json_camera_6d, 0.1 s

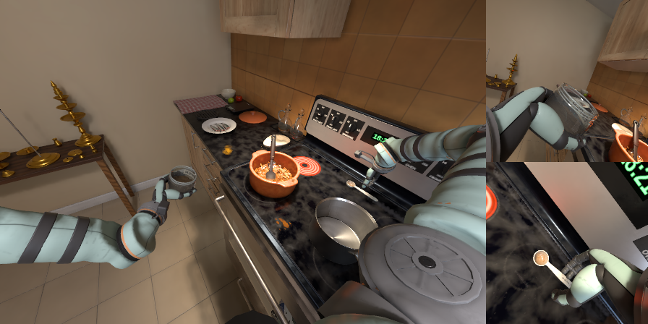R 504 92 710, -21 85 49, 77 -16 61, 31, tips 13 18 104, 18 61 105, 4 61 105. L -165 61 511, 65 -16 74, 66 61 -45, 53, tips 13 -6 104, 16 -72 104, 3 -71 106. Base. Camera 577, 2 -78 -62
{"right": {"position": [0.504, 0.092, 0.710], "rotation": [-0.597, -0.506, 0.622, 0.775, -0.164, 0.611], "gripper": 0.031, "thumb": [0.013, 0.018, 0.104], "index": [0.018, 0.061, 0.105], "middle": [0.004, 0.061, 0.105]}, "left": {"position": [-0.165, 0.061, 0.511], "rotation": [0.380, -0.776, -0.503, 0.655, 0.610, -0.445], "gripper": 0.053, "thumb": [0.013, -0.006, 0.104], "index": [0.016, -0.072, 0.104], "middle": [0.003, -0.071, 0.106]}, "base": [0.000, 0.000, 0.000]}

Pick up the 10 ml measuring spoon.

{"right": {"position": [0.519, 0.106, 0.725], "rotation": [-0.658, -0.476, 0.583, 0.727, -0.200, 0.657], "gripper": 0.031, "thumb": [0.013, 0.017, 0.104], "index": [0.018, 0.061, 0.105], "middle": [0.004, 0.061, 0.105]}, "left": {"position": [-0.165, 0.061, 0.511], "rotation": [0.382, -0.776, -0.502, 0.655, 0.610, -0.446], "gripper": 0.038, "thumb": [0.016, -0.048, 0.092], "index": [0.017, -0.045, 0.100], "middle": [0.003, -0.046, 0.100]}, "base": [0.000, 0.000, 0.000]}
